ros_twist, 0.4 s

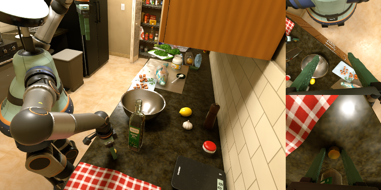R 270 -388 17, 21 -2 -98, 7 100 0, 44. L 284 -5 460, 0 0 -100, 0 100 0, 80. Camera 79 -895 715, 45 70 -56, 87 -49 8

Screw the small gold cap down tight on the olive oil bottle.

right_twist: {linear: {x: 0.002, y: 0.001, z: -0.002}, angular: {x: 0.04, y: 0.45, z: 0.00}}
right_gripper: {position: 0.044}
left_twist: {linear: {x: 0.000, y: 0.000, z: 0.000}, angular: {x: 0.00, y: 0.00, z: 0.00}}
left_gripper: {position: 0.080}
